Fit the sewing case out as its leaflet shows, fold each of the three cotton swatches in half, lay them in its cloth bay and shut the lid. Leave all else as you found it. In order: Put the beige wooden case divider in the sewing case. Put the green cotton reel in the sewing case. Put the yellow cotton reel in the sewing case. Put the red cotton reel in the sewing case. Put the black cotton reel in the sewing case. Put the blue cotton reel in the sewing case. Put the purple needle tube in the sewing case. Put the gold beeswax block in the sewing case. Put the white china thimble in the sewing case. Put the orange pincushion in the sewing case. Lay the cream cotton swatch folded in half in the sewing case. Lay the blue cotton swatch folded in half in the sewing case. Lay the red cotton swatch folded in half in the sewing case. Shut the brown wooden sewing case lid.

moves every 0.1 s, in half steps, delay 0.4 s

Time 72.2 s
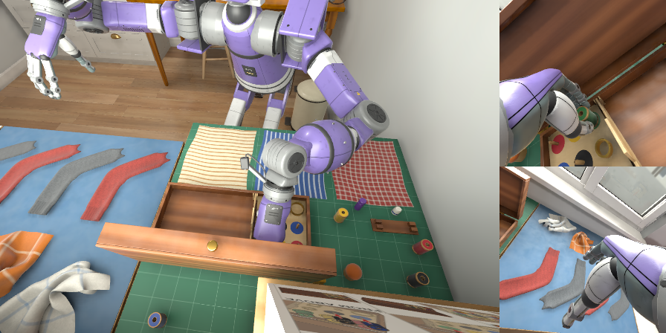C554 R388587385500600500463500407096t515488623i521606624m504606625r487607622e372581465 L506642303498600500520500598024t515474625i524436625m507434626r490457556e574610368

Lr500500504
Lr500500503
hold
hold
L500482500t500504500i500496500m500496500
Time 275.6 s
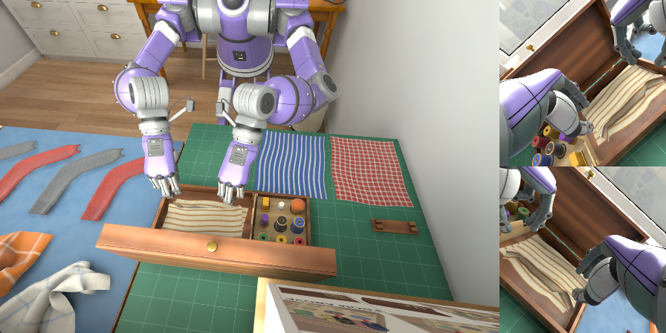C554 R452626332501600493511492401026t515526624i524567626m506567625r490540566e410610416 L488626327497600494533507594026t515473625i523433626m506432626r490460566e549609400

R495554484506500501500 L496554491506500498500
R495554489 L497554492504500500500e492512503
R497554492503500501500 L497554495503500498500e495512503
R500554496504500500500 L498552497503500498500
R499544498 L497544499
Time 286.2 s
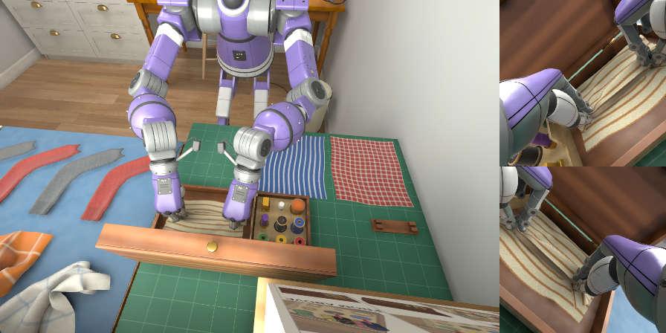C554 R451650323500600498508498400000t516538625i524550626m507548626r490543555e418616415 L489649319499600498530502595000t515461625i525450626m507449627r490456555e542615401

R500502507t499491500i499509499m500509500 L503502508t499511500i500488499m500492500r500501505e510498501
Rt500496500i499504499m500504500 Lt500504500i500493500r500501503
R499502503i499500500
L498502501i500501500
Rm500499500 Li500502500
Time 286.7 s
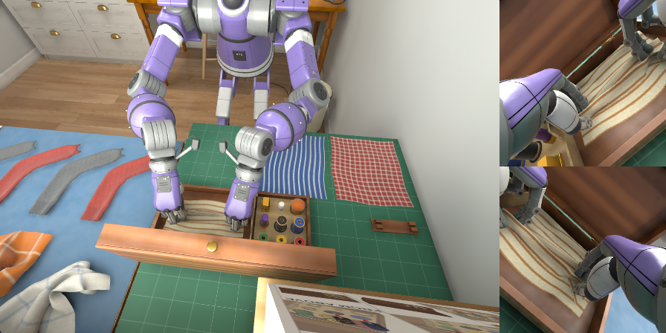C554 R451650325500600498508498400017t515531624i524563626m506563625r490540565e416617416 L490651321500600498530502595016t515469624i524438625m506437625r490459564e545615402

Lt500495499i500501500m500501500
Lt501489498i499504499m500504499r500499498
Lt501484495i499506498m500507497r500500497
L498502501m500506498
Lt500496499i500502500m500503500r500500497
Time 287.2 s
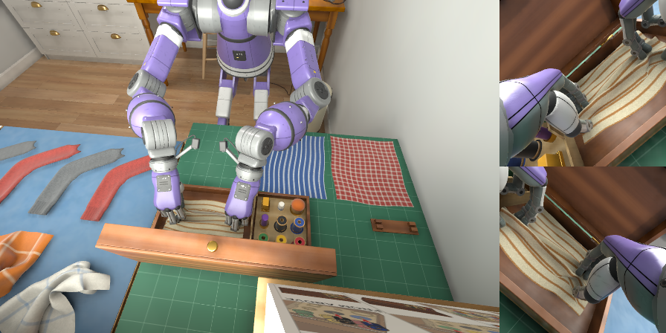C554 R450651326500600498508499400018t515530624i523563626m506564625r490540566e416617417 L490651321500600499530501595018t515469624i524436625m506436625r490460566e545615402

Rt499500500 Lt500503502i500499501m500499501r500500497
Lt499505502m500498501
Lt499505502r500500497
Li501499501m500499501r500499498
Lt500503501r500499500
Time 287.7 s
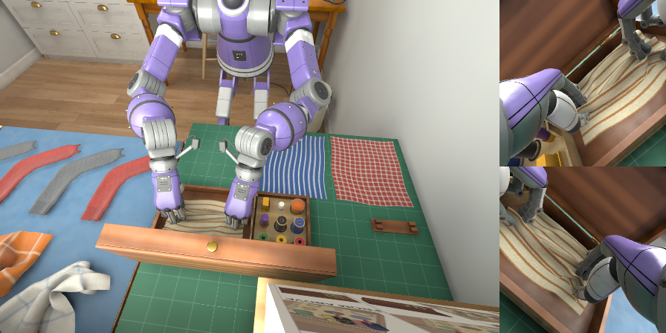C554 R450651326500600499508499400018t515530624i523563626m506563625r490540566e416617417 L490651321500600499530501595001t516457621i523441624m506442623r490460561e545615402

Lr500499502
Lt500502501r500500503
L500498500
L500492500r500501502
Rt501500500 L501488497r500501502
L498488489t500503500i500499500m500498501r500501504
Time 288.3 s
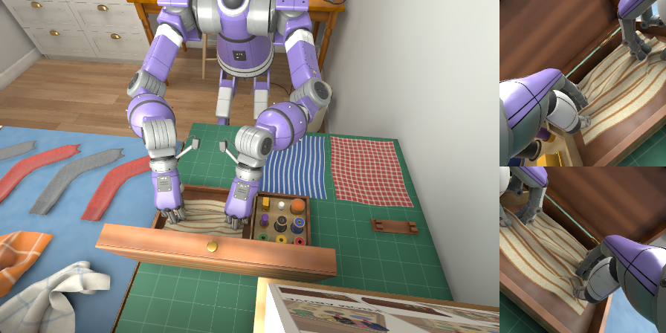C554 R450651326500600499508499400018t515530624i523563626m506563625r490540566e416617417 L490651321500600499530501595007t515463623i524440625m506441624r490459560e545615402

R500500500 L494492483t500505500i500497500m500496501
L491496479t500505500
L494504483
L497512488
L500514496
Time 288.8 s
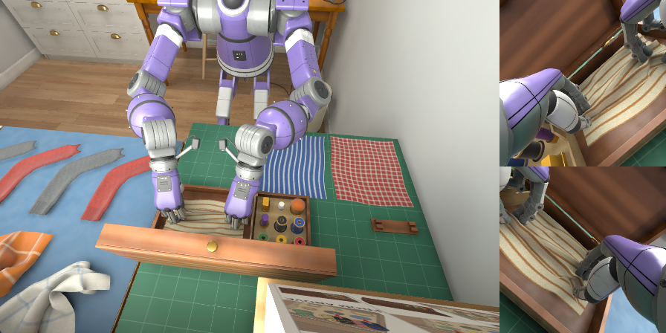C554 R450651326500600499508499400018t515530624i523563626m506563625r490540566e416617417 L489649320500600499530501595011t515465624i524439625m506440625r490460565e543613401

R500502500 L500512500
L501510502
hold
hold
hold
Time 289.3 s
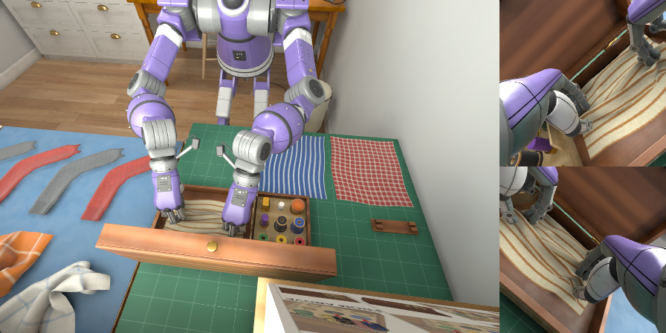C554 R450651326500600499508499400018t515530624i523563626m506563625r490540566e416617417 L488650317500600499530501595018t515469624i524437625m506437626r490460566e540613400

R501502502t499498501i500502500m500502501 L500506504t500503501i500498500m500498500
R500502504t499492501i500507500m500508501 L502506506t500509501i500491500m500491500
Rt500491501m500509500 L502506506t500514500i500487500m500487500
R499504506t500490500 L502506506t500515500i500487500m500487500
Rt500492500m500502500 L504506507t501514500i500495500m500491500
R499504506m500499500 L504506507
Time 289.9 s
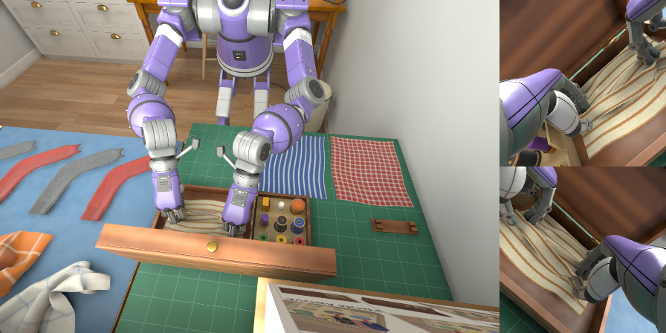C554 R451651326500600498508498400019t515530624i523564626m506564626r490540566e415617417 L488651317500600498530502595019t515470624i524436625m506436625r490460566e541613400

R499502506t500495500 L504506507t500502500i500499500
L503506505t500488499i500503500m500505499r500500499
R499502503t500497500 L503506505t501477496i499508499m500511498r500500497
Rt500499500i500498500m500499500 Lt502469492i499514498m499515497
Rt500507499i500496499m500497499r500500499 Lt502479494r500500497
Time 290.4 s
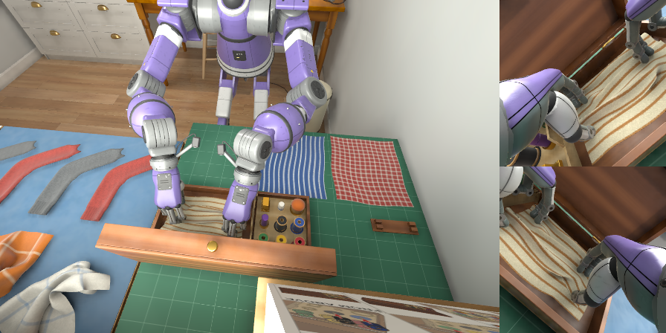C554 R451651327500600498508498400034t515522624i523570626m506571625r490540566e414618418 L489651318500600498530502595045t516483624i524424625m506422625r490460566e542614401

Rt501513498i500493498m500494498r500500497 L500504500t500493499i500506499m500505500r500500497
Rt501516497i499493498m500493498 Lt499505503i500501500
Rt501511498r500500497 L500502500t498507504r500500497
R499498498t501515496i499492498m500492498r500500497 L500498500i500500501m500500501r500499497
R500492500t501515495i499491498m500491497 L500494500t499504502
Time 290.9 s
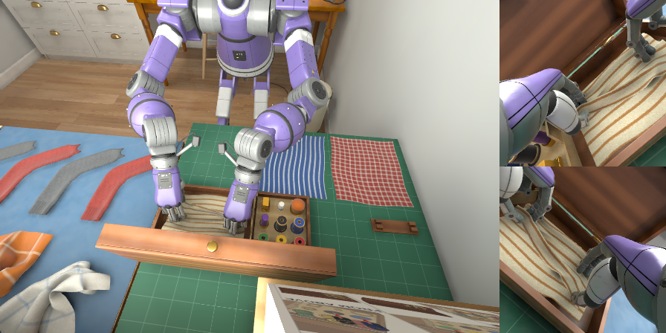C554 R450651328500600499508499400030t515523624i523567625m506569625r490541565e414618418 L489651319500600498530502595002t518453617i523436623m506436622r490460562e543615401

R500484500t501510497m500493498r500500497e493488497 L500486500t500504501i500499501m500499501r500499498
R500478500t500500501i500498501m500498501r500501497 L500478500t500504502r500499500
R499482498t499482506i502511503m500511504r500500506 L500480500t499512502i501498501m500498501r500501508
R502492499r500499506 Li501498501m500498501
Lr500501506
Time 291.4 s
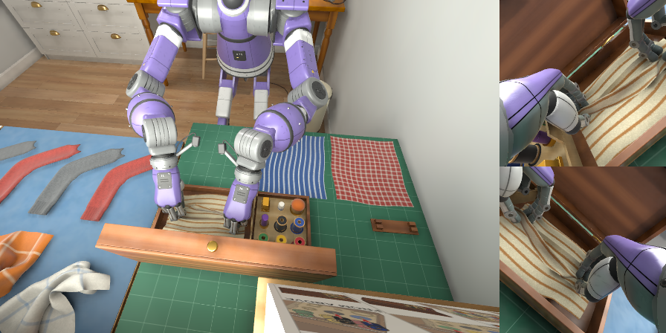C554 R450650328500600499508499400000t517545619i522556622m506557621r490541561e414617417 L489650319500600499530501595009t516461622i523436624m506436624r490459558e543614401

Rr500500502 Lr500500502
hold
R499496498 L500496500
R498488494497500499500 L499490498498498501500
R499480487497502499500 L497482495
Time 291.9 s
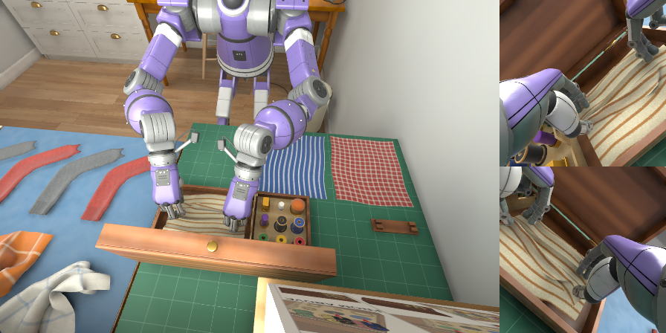C554 R450647328500600499508499400023t515529624i524566625m506566625r490540565e413616417 L489647319500600499530501595024t514473624i524434626m506434625r490460565e543613401

R497478481497502499500 L497478492498498501500
R496480472497504499500 L494478487497496502500
R494486468496504500500 L494484483496494500500
R494488466496504500500 L492488477496496500500
R493492464496504500500 L493492474496496500500
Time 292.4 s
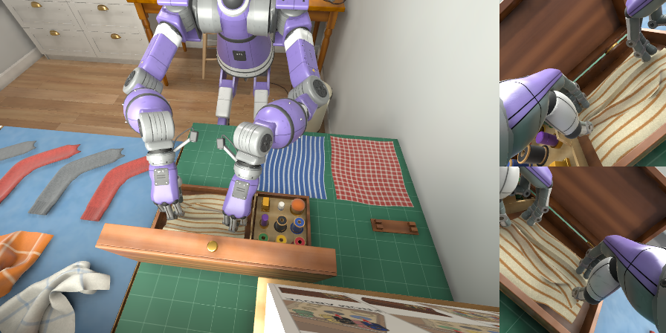C554 R450644326500600497507497400024t516528624i524567625m506566625r490540566e415614416 L489645318499600498529502596024t514473624i524434626m506434625r490460566e542612400

R497496469496504500500 L495496477
R496498479 L496498483497498502500
R497500488 L496500491498498501500
R500500496497500499500
hold
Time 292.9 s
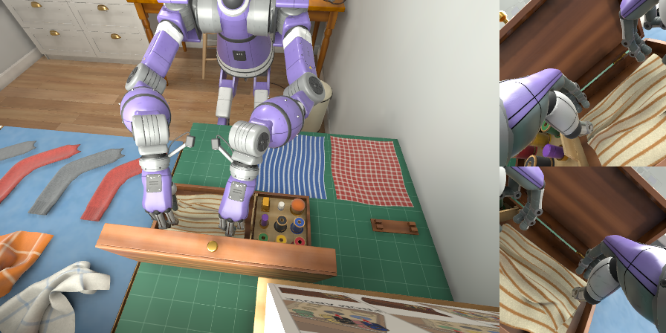C554 R449641317500600494504494400024t516528624i524567625m506567625r490540566e421609412 L487641313499600495526506597024t514473624i524434626m506434625r490460566e537608399

hold
R500502500t499502500i500499500 Lt501500500i500501500
R500504496i500498500m500498500 L500504496t501499500
R501508490t500509498i499496499m500497499 L499510491502502499500t501492499i499504499m500503499r500500499
R503514486500498500500t500502500i500498500m500499500 L500516488t500498500i500503500m500502500r500500501
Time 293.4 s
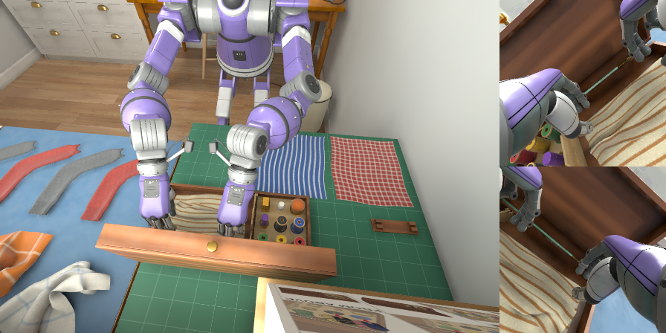C554 R448641315500600493503493400024t516528624i524567625m506567625r490540566e421608412 L487641311498600494525507597024t514473624i524434626m506434625r490460566e536608398

R503520486500496500500t500503499i500498500m500499500 L500520488502502499500t500497500i500502500r500499500
R501522490t501511497i499494499m500495499r500500498 L500522493t501489496i499507498m500506498r500499498
R501524494t500499500i499500500m500500501r500500501 L500524496500502500500t499500500i500501500m500501500r499500500
R501526497t501507498i499496499m500497499r500500499 L501526497t500492498i499505499m500504499r500500499
R499528498t499493502i501502501m500501501r500500501 L500526500t499506502i501497501m500498501r500501501
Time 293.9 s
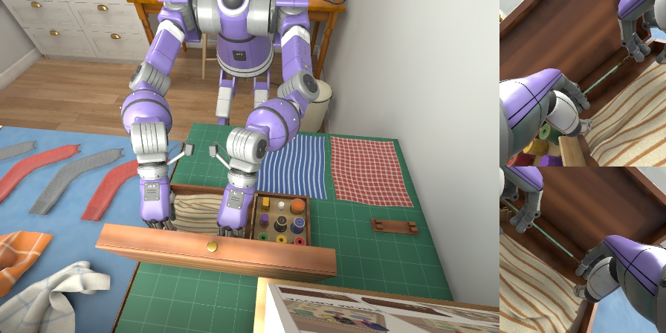C554 R448643313500600493504493400016t515533624i524564625m506565625r490540566e425607411 L487644309499600495526506597017t515469624i524437625m506436625r490460566e533607398

R499520498 L500520500t500498500i500501500m500502500
R500518500 L500514500t500506502i501496501m500498501r500500501
Rt500497501 Lm500499501
Rm500506503 L499504498
Rm500507503
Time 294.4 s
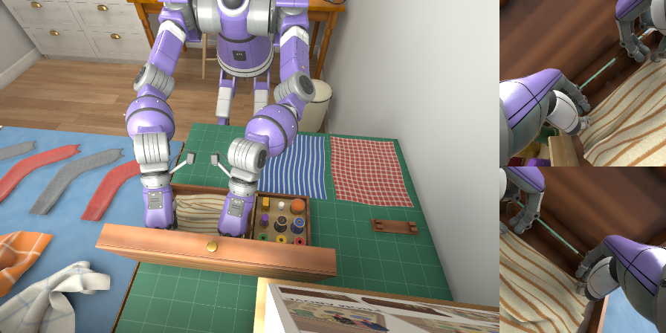C554 R449649311500600492505492400009t515536623i523561625m506559624r490540565e426609411 L486650309499600495527505596010t515465623i523440625m506439624r490460565e532609399

Rm500508503 Lt500504501
Rt500504500i500497500m500501502 Lt500500501i500503500m500503500
R497506499t500506500i500494500m500498501 L501504502t500497501i500506500m500505500
R498506504t500506500m500497501 L502504503t500496500m500505500
R497504507t500506500i500494500m500495500 L503506505t500495500i500506500m500505500
R498504508t500505500i500494500m500494500 L504506507t500495500i500506500m500505500
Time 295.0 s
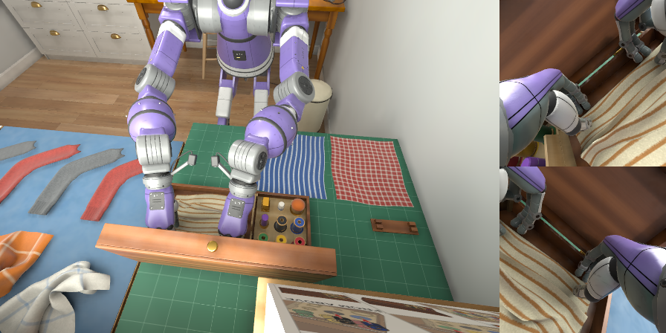C554 R449650312500600492505492400013t515532625i524562626m506558625r490540566e426610411 L486650309499600495527505596014t515467624i524438626m506438625r490460566e531609399

Rt500505500i500494500m500494500 L503504505t500495500i500506500m500505500
R499502503t500506500i499493499m500494499 L502504503t500495500i499507499m500506500
Rt500508499i499493498m500493499 Lt500494499i499507498m500506499
Rt500507498m500495498 Lt500493499
Rt500514495i498491497m499492496r500500498 Lm500501499
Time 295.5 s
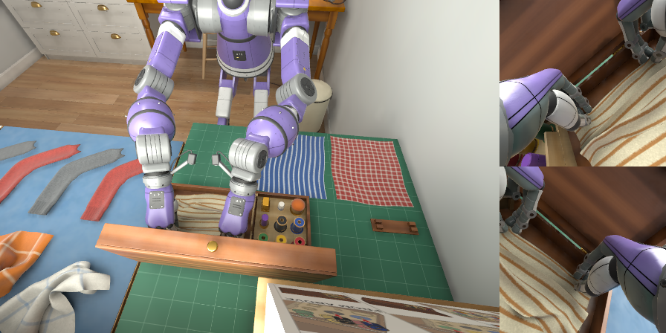C554 R449650313500600492505492400000t515539625i525554627m506554627r490540566e425611412 L487650310499600495527506596000t515461625i524446626m506445626r490460566e534610399

Rt501521492i496489496m499489494r500500497 Lt500491497i499502499m499506497r500500499
Rt501523491i496488495m499488493 Lt501485494i498506498m499509495r500500497
Rr500500497 Lt502480492i497508497m499512494
Rr500500497 Lr500500497
Lr500500497
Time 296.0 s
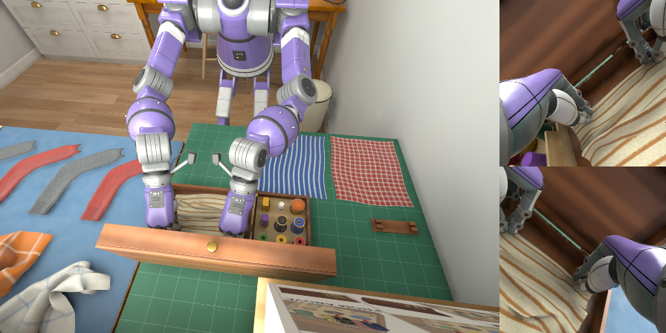C554 R449650313500600492505492400000t516538626i525551626m507552627r490540564e424611412 L487650310499600495527506596000t515459625i524451625m506446627r490460566e534611399

Rr500500497
Rt500525490i495488495m496489494 Lt502479491i497509497m498513494r500500497
R500498500t501527488i494487494m496488493r500501497 L503500501t502477490i497510496m498514493r500499497
R500492500t501528488 L503494501
R499486503m501491495 L503486501t504477490r500499497
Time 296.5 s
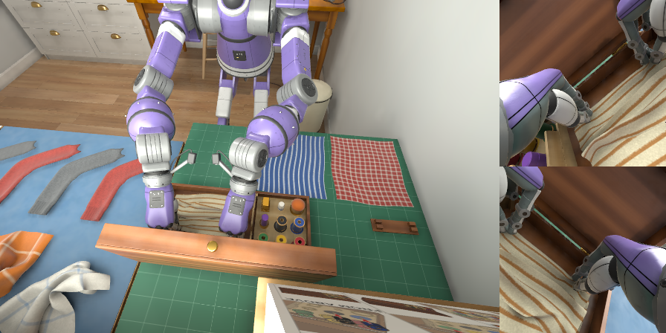C554 R449650313500600492505492400000t517539626i526551626m509550626r490540560e424611412 L487650310499600495527506596000t515458625i523452625m507446626r490460561e534611399

R500482504i495485494r500501499 L499480503r500499498
R502480506 L499478503
R502482506r500501499 L499482503t504481491r500499499e509488496
R500488504t504520491r499501499 L501490502r500499499
hold
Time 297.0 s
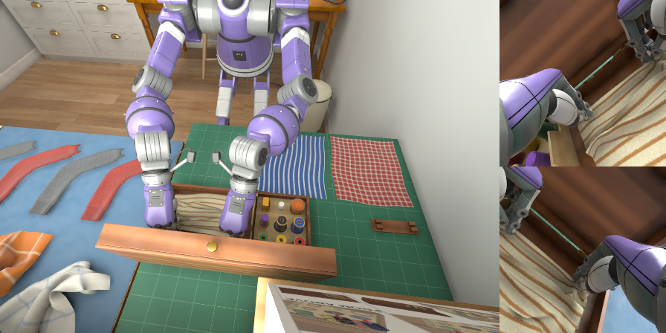C554 R449648313500600493505493400000t514542625i524552626m503547624r490541557e423610412 L487648311499600495527505596000t514454623i524453625m503453624r490458557e535610399

Lt502494498i499502499m503501499r500500501
Lr500501503
Lm502502499
Lt501493496r499500500
R500498500 L498498501t500495497i499503499m499502499r500500499
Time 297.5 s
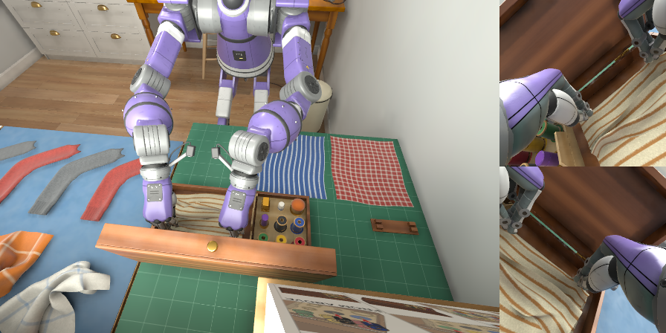C554 R449645314500600493505493400000t513547623i522549625m504544623r489543556e422610412 L487645311499600495527505596000t514453623i524452625m504452624r490457556e536608398

R500492500 L498496501t500506499i501494500m500492500r500501502
R501484502500498500500 L499492503502502499500t500519501i500483501m500483501r501502507
R502478503500496500500 L499488503504504500500t500524501i501480501m500478502r500502507
R504474502500496500500 L499484503504504500500t500519501i500484500m500484501r500501506
R503472501500496500500 L499482503503504498500i499492499
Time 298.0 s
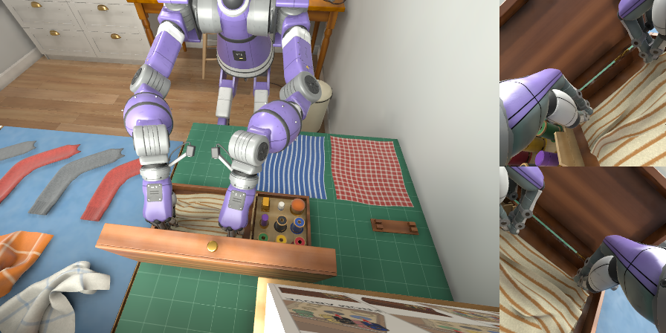C554 R449644314500600493505493400000t513547623i522549625m504544623r489543556e422610412 L487645311499600495527505596000t515455623i525449626m505450625r490458558e536608398

R504472502 L500484504503504498500
R502472503500496500500 L498486504504504500500
R502476503 L499488503t500499501i499500500m501501500
R501484502t502506498i500496498m502502500r501500501e494486499 L499490503502502499500
R501490502500498500500r501499502 L501494502m500501499
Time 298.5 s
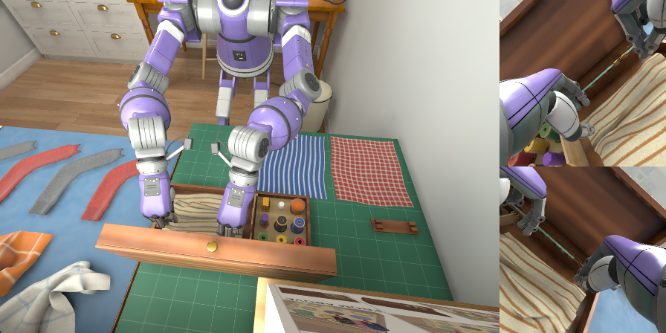C554 R449638315500600493508493401000t514547623i522550625m504544623r489543556e422607411 L487641312500600498530502595035t515478624i525429625m506428626r490460566e535605398

Rt502506498i500496498r500499503
Rt501504499i499496499m501502501r499500500 L500500500
Rt499499500i500499500m500504502r500500501
Rt499498500i501500500r500499503
Rt498497499m500504502r501498505
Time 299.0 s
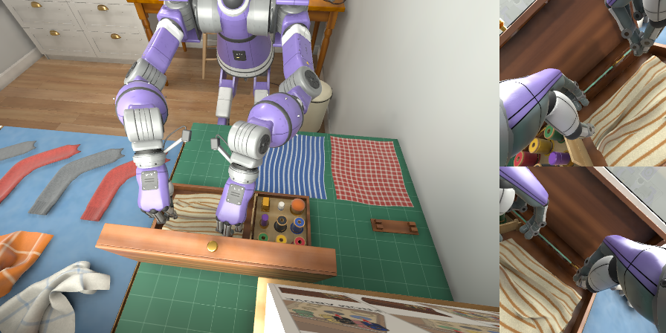C554 R450634316501600493510493401000t515546624i524551626m505546623r490542558e420605411 L487639313500600500532500595034t516477625i524428625m506429625r490460566e535604397

Rt499498499m500504502r500499505
hold
Rt499501499i500501500m499503501r500500501 Lt499498500i500501500
R501504497t499498500i500502500m499506502 L499502498t499495500i500505500m500504501
R502510496500502500500t499490501i502508501m499513503r500500501 L502506496498498501500
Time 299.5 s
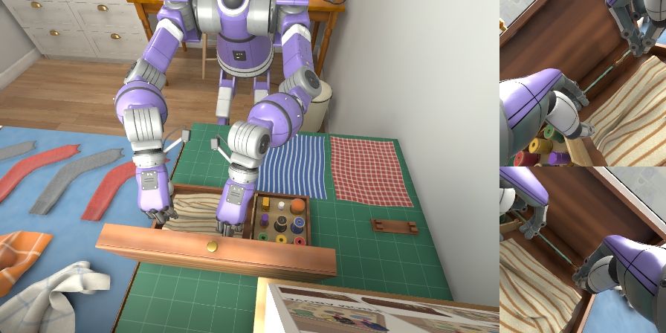C554 R450634316501600493510493401000t516545623i525551626m505547623r490541562e420605411 L487639313500600500531500595034t516477625i524429625m506429625r490460566e535604397

R504518495502504499500t499482501i501511500m499519503r500500502 L503512493t500498500i500501500m500501500
R504524495503504501500t500482501i502516502m500517502r500500503 L506518491497496502500t501493498i500503499m500503498r500500499
R504528495t500489500i501513499m501510500 L505518492496496500500t500500499i500501500m500502500r500499500
R503530493500502500500i499508499m501504500 L505520492t500501500r500499500
R501530494502504499500 L501520494498498501500r500500501
